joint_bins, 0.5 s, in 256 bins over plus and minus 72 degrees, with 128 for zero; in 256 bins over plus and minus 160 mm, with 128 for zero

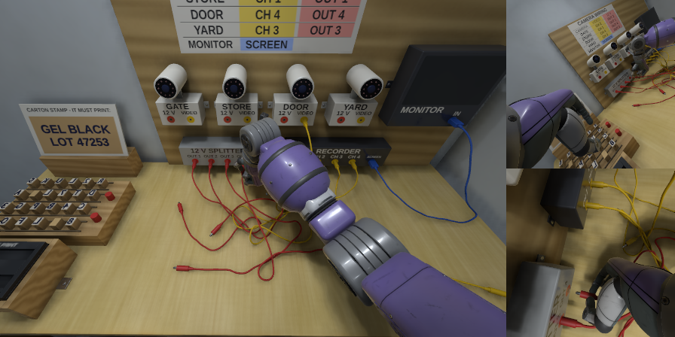R joints 77 -1 -37 65 23 -87 148, 653 37 62, 46 65 -60, -10 -64 -76, 1, tips 18 35 106, 19 56 107, 7 45 62, -10 43 56. L joints -25 57 67 113 108 -55 -37, 381 460 222, 35 -14 -93, -86 35 -38, 17, tips 15 -24 124, 16 -69 125, 6 -43 74, -10 -40 66. Torso joints 408. Base. Head 0 43. Camera 177 0 515, 74 0 -68, 0 -100 0

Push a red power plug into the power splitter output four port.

131 128 129 123 130 131 123 0 128 130 127 128 126 127 128 128 128 128 128 128 128 128 128 128 128 128 128 45 128 128 128 128 128 128 128 128 128 128 128 128 128 128 128 128 128 128
